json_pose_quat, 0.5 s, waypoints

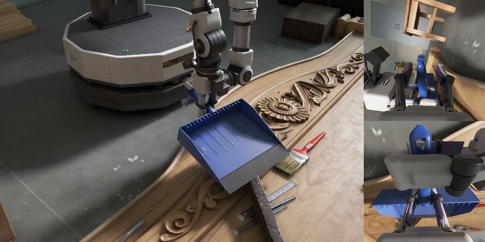R 556 -120 184, 0 0 -100, 0 100 0, 20. L 483 -130 216, -1 -100 1, -21 -1 -98, 56. Camera 1189 -720 777, -63 51 -58, 63 78 -1
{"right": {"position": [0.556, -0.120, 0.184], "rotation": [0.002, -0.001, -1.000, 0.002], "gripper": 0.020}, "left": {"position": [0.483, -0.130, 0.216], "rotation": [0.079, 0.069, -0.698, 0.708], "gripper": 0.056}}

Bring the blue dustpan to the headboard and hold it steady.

{"right": {"position": [0.557, -0.120, 0.184], "rotation": [-0.001, -0.001, -1.000, -0.001], "gripper": 0.000}, "left": {"position": [0.484, -0.130, 0.216], "rotation": [0.077, 0.072, -0.698, 0.708], "gripper": 0.000}}
